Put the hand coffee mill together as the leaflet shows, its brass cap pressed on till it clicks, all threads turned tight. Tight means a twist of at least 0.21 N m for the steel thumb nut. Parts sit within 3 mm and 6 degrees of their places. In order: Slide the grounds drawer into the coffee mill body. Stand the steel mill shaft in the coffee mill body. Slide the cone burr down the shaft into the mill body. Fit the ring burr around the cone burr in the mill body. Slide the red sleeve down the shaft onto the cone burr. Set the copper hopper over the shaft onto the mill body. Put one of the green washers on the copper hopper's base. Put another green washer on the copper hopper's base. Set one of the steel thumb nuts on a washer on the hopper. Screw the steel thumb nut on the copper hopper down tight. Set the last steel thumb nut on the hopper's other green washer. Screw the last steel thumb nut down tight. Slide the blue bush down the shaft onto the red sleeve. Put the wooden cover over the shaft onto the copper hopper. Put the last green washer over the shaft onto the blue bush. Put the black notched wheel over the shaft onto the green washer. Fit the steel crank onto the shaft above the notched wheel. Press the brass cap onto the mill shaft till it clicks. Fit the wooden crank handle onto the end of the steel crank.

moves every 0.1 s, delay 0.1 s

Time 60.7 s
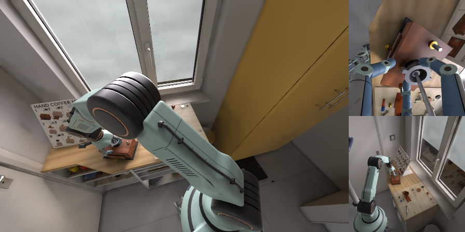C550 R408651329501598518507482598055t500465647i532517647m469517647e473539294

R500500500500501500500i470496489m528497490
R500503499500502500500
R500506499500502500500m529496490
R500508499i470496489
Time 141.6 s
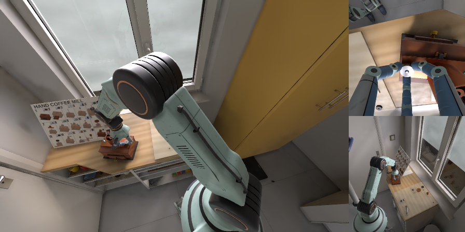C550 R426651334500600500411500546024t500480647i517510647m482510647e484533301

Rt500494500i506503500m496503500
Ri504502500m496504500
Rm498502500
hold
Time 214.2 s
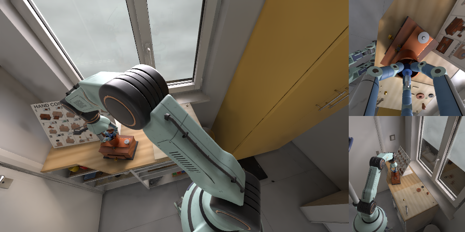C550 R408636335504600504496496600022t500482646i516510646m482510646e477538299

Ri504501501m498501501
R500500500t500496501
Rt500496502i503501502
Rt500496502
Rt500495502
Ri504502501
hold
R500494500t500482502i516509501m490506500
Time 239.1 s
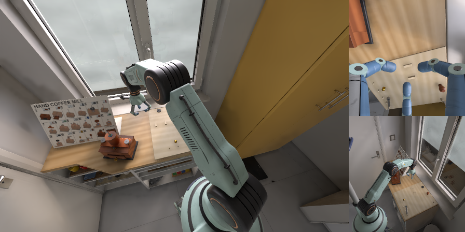C550 R443644390501600499554501584046t500469633i527515632m474515632e492551329

R525525540
R525527540501501501500
R525528539
R524529538501500500500
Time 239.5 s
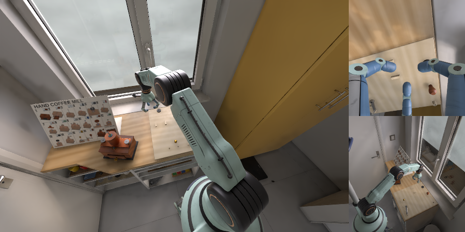C550 R454656408500600499554501584046t500469633i527515632m474515632e496565340

R522530535
R516527526
R510521516
R504512508
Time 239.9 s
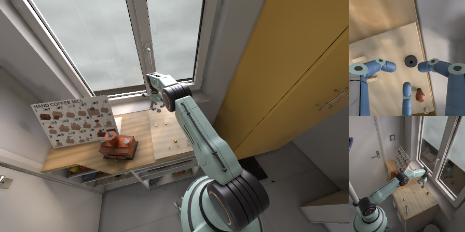C550 R462668421500600499554501584046t500469633i527515632m474515632e499583347

hold
hold
hold
R500508499
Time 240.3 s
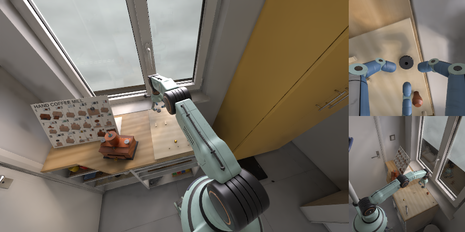C550 R463670422500600500554500584046t500469633i527515632m474515632e499584347

R500516499
R499519499
R499519500
R500515500
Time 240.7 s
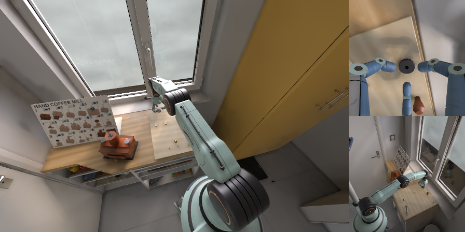C550 R463676422500600500554500584046t500469633i527515632m474515632e499589348

R501511500
R500505500
hold
hold
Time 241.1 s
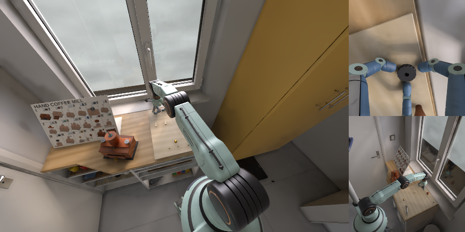C550 R463680422500600500554500584046t500469633i527516632m474515632e499591348

hold
Rt500504500i496498500m504498500
hold
Rt500505500m504498500
Rt500505500i496498500m504497500
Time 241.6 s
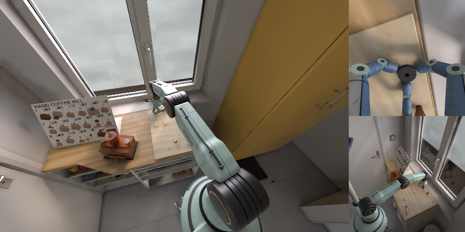C550 R463680422500600500554500584038t500473633i524514632m477514632e499591348

Rt500504500i496498500m504497500
Rt500503500i496498500m504498500
Rt500503500i496498500m499500500
Rt500499499i499499499m502499499
Rt500502498i496497497m506497497
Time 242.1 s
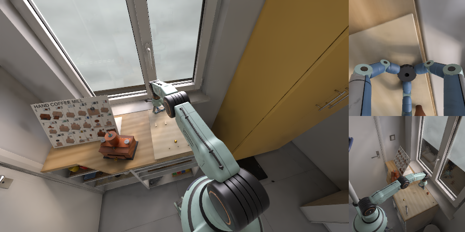C550 R463680422500600500554500584031t500477633i520512633m479512633e499590348

Rt500503497i494496496m508495496
Rt500504498
Rt500505498i494497497
hold
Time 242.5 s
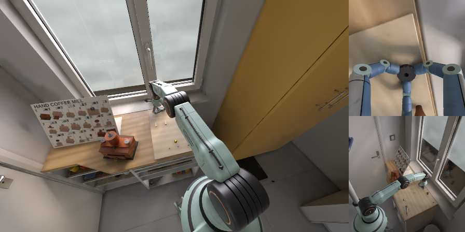C550 R463680422500600500554500584029t500477632i519511631m481511632e499591348

hold
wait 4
R498487497
R495474491
R488466480i494496497m506495497
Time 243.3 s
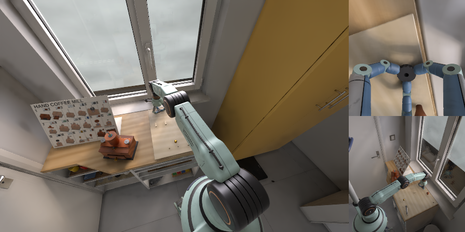C550 R462676421500600500554500584029t500477632i519511631m481511632e499584347

R482465471
R479465465t500506497i493495496m507495496
R478467462t500507497i492495496m509495495
R477470462t500507496i491495495m509494494
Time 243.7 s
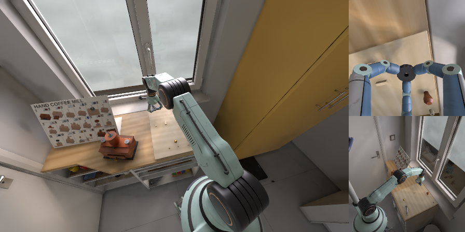C550 R454662408500600500554500584028t500477632i519511632m481510632e495563338

R476471461
R475472460
R475472459
R475474459
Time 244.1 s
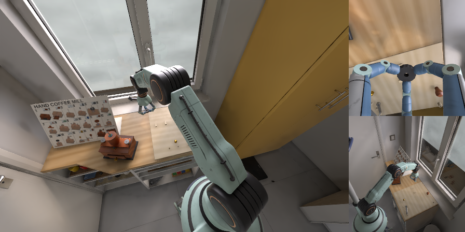C550 R444649391500600500554500584028t500477632i519511632m481510632e491548327

R475475459
R475475459
R475476458
R474477458
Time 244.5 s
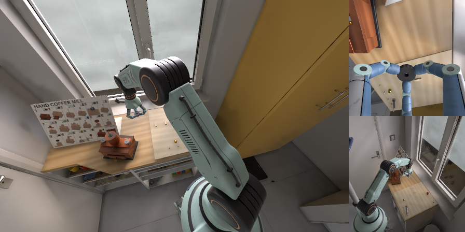C550 R433638373500600500554500584028t500477632i519511632m481510632e489539315

R475478459
R474478458
R474478458
R474480457
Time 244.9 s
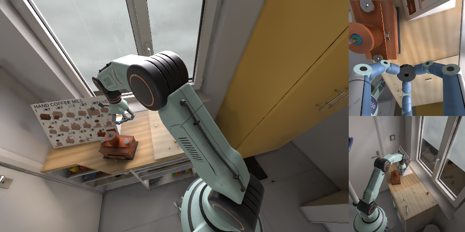C550 R421628354500600500554500584028t500477632i519511632m481510632e486533305

R475482459
R479488466t500506497i492494495
R485494476
R492497487
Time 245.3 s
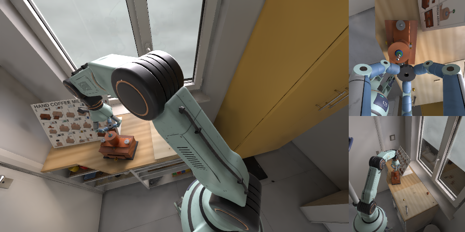C550 R411622338500600500554500584028t500477632i519511632m481510632e484532298

hold
R500500500
hold
R499502500
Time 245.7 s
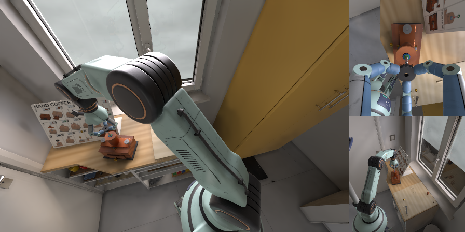C550 R410621336500600499554501584028t500477632i519511632m481510632e483532298

R497508500
R496515500
R496516501
R498514500
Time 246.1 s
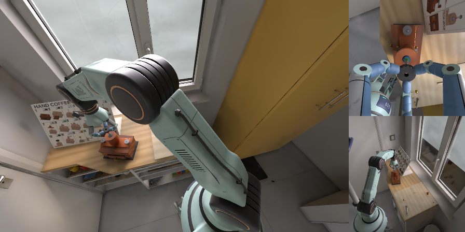C550 R409626336500600499554501584028t500477632i519511632m481510632e481534299

R500511500
R500510500
R500510500
R500512500
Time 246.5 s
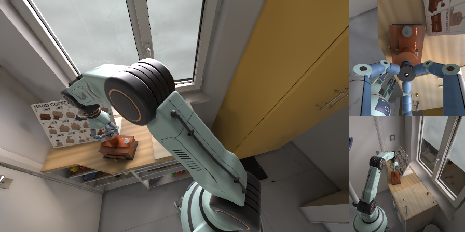C550 R408631336500600499554501584028t500477632i519511632m481510632e480536299

R500511500
R500509500
R500505500
R500502500
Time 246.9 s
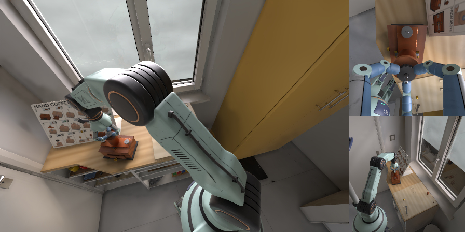C550 R408635336500600499554501584028t500477632i519511632m481510632e479537300

Ri491494494m508493495
hold
Rt500505498i493495496m506495496
Rt500502499i498498499m502498499
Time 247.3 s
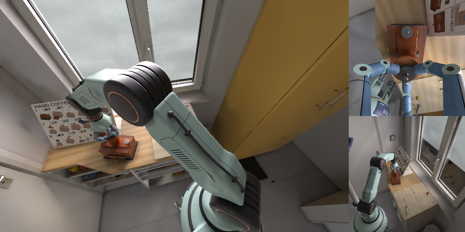C550 R408635336500600499554501584028t500477632i519511632m481510632e479537300

Rt500499500i501501500m499501500
Rt500497500i503502500m498502500
Rt500495500i505503500m496503500
Rt500494500i505503500m494504500
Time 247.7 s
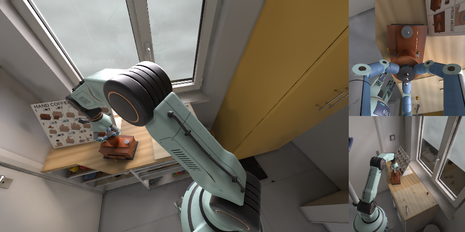C550 R408635336500600499554501584033t500474632i521512632m479512632e479537300

Rt500497500
Rm498501500
Ri501500501
Ri500500501
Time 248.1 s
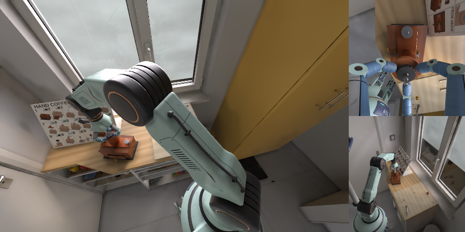C550 R408635336500600499554501584043t500470632i525514633m475514632e479537300

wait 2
R500486500t500502500i498499499m501500500
R500470500t500505499i495497498m504498499
R500456500t500502500i498499499m501500500
R500449500500500499500t500503499i495498498m505497498
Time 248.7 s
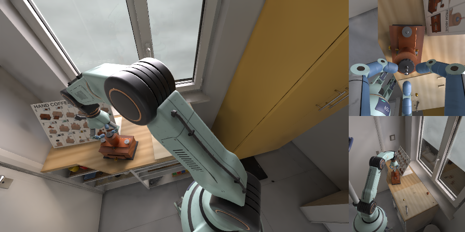C550 R408624336500600500554501584037t500474632i522513631m477513632e482533298

R500448500t500500501i499500500m501499500
R501456500t500503499i496498498m504497498
R507472501500498500500t500501500i500500501m501500501
R515491502500496500500t500500501i502501502m499501502
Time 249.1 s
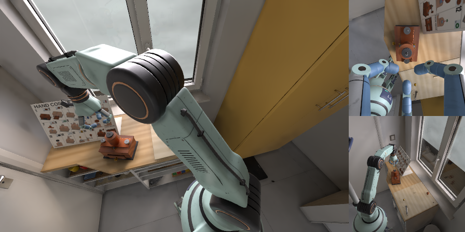C550 R410606336500600500553500585031t500476631i520512630m480511631e486529296

R528506505500492500500
R539517506500489500500
R547522507500487500500
R549524506500487500500
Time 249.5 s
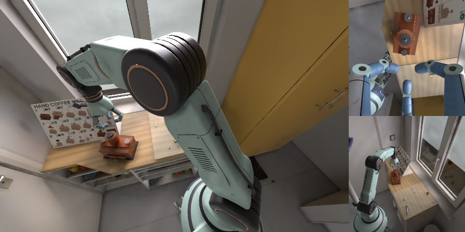C550 R426612338500600500539500592035t500475633i522513633m478513633e496522295

R548525506500487499500
R548526507500487499500
R547526507499487500500
R549527507499487500500
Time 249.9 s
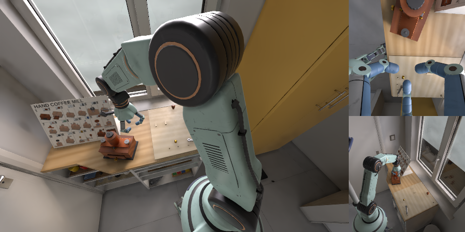C550 R447623341500600500520501598035t500475633i522513633m478513633e506517295

R549526507500487500500
R548526506501487499500
R547527506500487499500
R547528507500487500500
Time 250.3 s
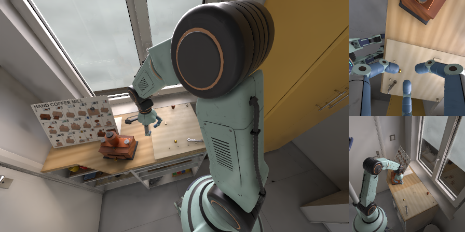C550 R468635344500600499500501600035t500475633i522513633m478513633e512515297

R547528507500487500500
R547527506500487500500
R547528506500487500500
R546528507501488499500
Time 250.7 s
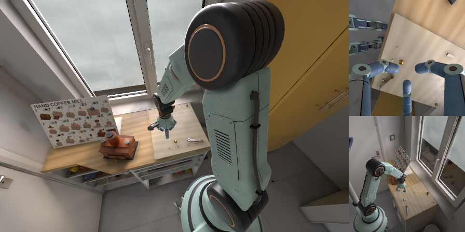C550 R489648347499600499481501598035t500475633i522513633m478513633e517516302

R546529507501488499500
R546529506500487500500
R546530507500487500500
R543529506501488499500
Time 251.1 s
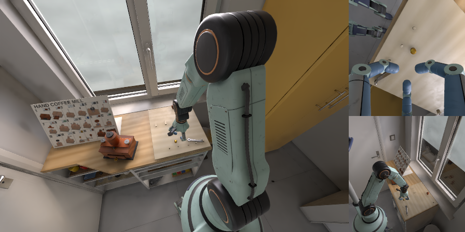C550 R509660350499600499462500593035t500475633i522513633m478513633e522521312

R533525505501491499500
R522518503500494499500
R511510501
hold
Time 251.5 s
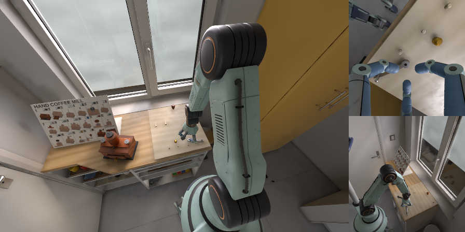C550 R520669352500600500453500588035t500475633i522513633m478513633e525525320

hold
R500500500500499500500
hold
hold
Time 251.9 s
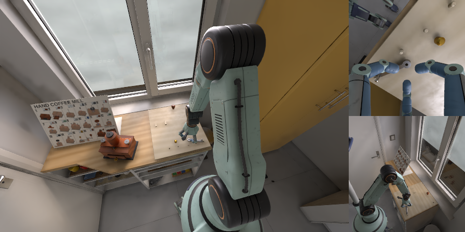C550 R520669352500600500453500588035t500475633i522513633m478513633e525525320

R501506502
R502512503
R502519502
R501523501
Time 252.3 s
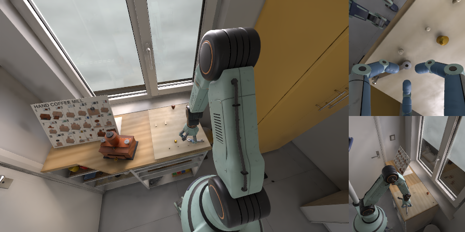C550 R521674353500600499453501588035t500475633i522513633m478513633e525529325

R500519500
R500513500
R500506500
hold
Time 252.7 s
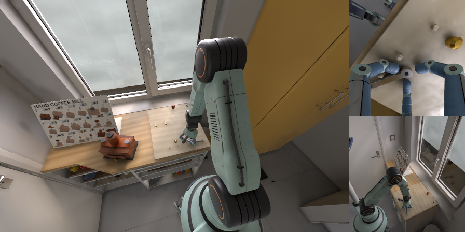C550 R521680353500600500453501588035t500475633i522513633m478513633e524534329

hold
R500500499t500505500i496497500m504497500
hold
Rt500505500i496497500m505497500
Rt500503500i495498500m505498500
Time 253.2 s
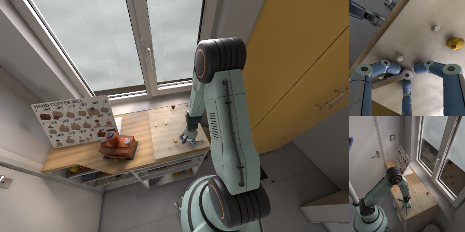C550 R521680352500600500453500588027t500479633i519511633m481510633e524534329

Rt500503500i495498500m505498500
Rt500503500i495498500m505497500
Rt500504500i496497500m505497500
Rt500504500i500500499m500500499
